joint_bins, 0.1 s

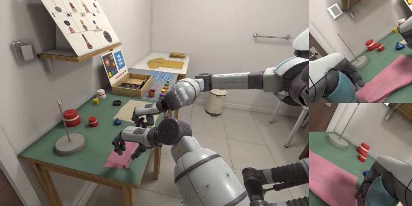R joints 106 27 -76 105 23 -84 73, 839 33 820, 27 -1 -96, 96 0 27, 0, tips 29 54 100, 26 59 153, 8 55 93. L joints 81 54 -40 117 36 -68 42, 808 253 867, 31 -4 -95, -94 12 -31, 30, tips 21 -33 154, 30 -83 154, 6 -83 155. Torso joints 284. Base. Camera 611 691 1359, 19 -85 -49, -97 -24 3

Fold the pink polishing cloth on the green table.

128 128 128 128 128 128 128 0 128 128 128 128 128 128 128 128 128 128 128 128 128 128 128 128 65 128 128 128 128 128 128 128 128 128 128 128 128 128
